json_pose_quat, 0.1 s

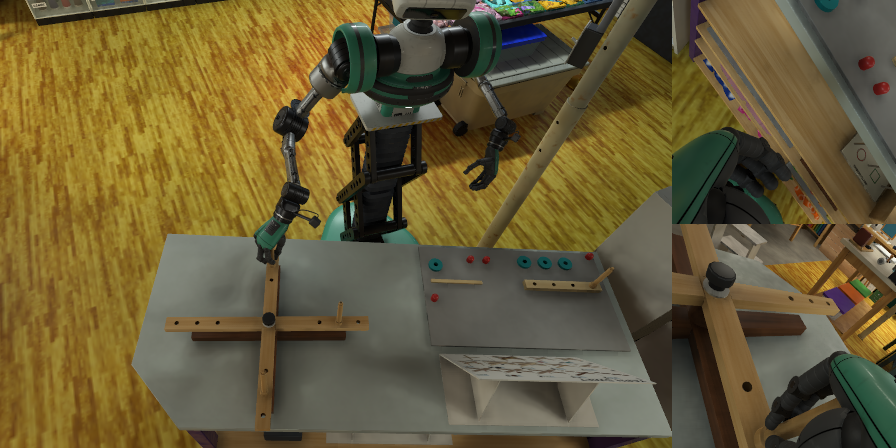R 384 -537 943, 10 -3 -99, 47 -88 8, 4, tips 15 37 124, 23 53 124, 6 58 124, -10 43 56, -22 42 51. L 238 218 946, 12 -90 -41, -59 -40 70, 52, tips 15 -13 124, 21 -80 125, 4 -81 125, -12 -80 121, -27 -83 110. Base. Camera 1075 -644 2077, -55 23 -80, 30 95 8
{"right": {"position": [0.384, -0.537, 0.943], "rotation": [0.027, 0.968, 0.247, 0.047], "gripper": 0.004, "thumb": [0.015, 0.037, 0.124], "index": [0.023, 0.053, 0.124], "middle": [0.006, 0.058, 0.124], "ring": [-0.010, 0.043, 0.056], "little": [-0.022, 0.042, 0.051]}, "left": {"position": [0.238, 0.218, 0.946], "rotation": [0.498, 0.808, -0.230, 0.217], "gripper": 0.052, "thumb": [0.015, -0.013, 0.124], "index": [0.021, -0.080, 0.125], "middle": [0.004, -0.081, 0.125], "ring": [-0.012, -0.080, 0.121], "little": [-0.027, -0.083, 0.110]}, "base": [0.000, 0.000, 0.000]}

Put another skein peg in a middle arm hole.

{"right": {"position": [0.385, -0.538, 0.948], "rotation": [0.014, 0.969, 0.247, 0.029], "gripper": 0.000, "thumb": [0.018, 0.055, 0.117], "index": [0.022, 0.047, 0.121], "middle": [0.006, 0.050, 0.121], "little": [-0.021, 0.041, 0.052]}, "left": {"position": [0.238, 0.217, 0.946], "rotation": [0.497, 0.808, -0.230, 0.216], "middle": [0.004, -0.082, 0.125], "ring": [-0.012, -0.080, 0.122], "little": [-0.027, -0.082, 0.109]}}
